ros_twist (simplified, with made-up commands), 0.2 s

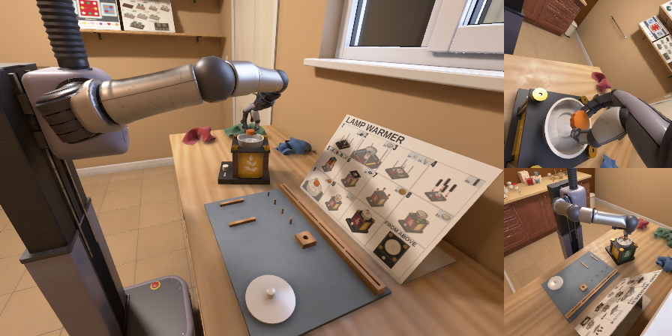R 524 41 190, 0 0 -100, -43 90 0, 30, tips 13 17 104, 20 60 106, 5 59 106, -8 36 47. Base. Camera 232 -715 458, 33 82 -47, 93 -36 2

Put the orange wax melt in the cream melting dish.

twist: {linear: {x: -0.006, y: -0.003, z: -0.006}, angular: {x: 0.02, y: 0.05, z: 0.00}}
gripper: {position: 0.015}
thumb: {thumb_x: 0.000, thumb_y: 0.000, thumb_z: 0.000}
index: {index_x: 0.000, index_y: 0.000, index_z: 0.000}
middle: {middle_x: 0.000, middle_y: 0.000, middle_z: 0.000}
ring: {ring_x: 0.000, ring_y: 0.000, ring_z: 0.000}
cmd_vel: {linear: {x: 0.000, y: 0.000}, angular: {z: 0.00}}
